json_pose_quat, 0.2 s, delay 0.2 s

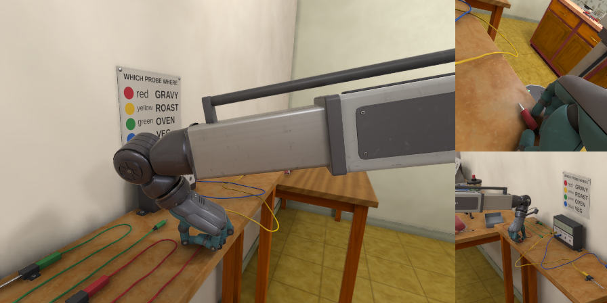R 524 263 -4, 14 -7 -99, -59 -81 -2, 9, tips 17 28 104, 18 67 105, 6 36 87, -9 31 79, -18 32 70. Base. Camera 180 510 293, 74 -64 -22, -65 -76 3
{"arm": {"position": [0.524, 0.263, -0.004], "rotation": [0.012, 0.948, -0.308, 0.075], "gripper": 0.009, "thumb": [0.017, 0.028, 0.104], "index": [0.018, 0.067, 0.105], "middle": [0.006, 0.036, 0.087], "ring": [-0.009, 0.031, 0.079], "little": [-0.018, 0.032, 0.070]}, "base": [0.000, 0.000, 0.000]}

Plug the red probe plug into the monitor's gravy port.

{"arm": {"position": [0.524, 0.264, -0.007], "rotation": [0.011, 0.948, -0.308, 0.075], "gripper": 0.003, "thumb": [0.017, 0.033, 0.105], "index": [0.018, 0.064, 0.105], "middle": [0.006, 0.037, 0.087], "ring": [-0.009, 0.031, 0.078]}}
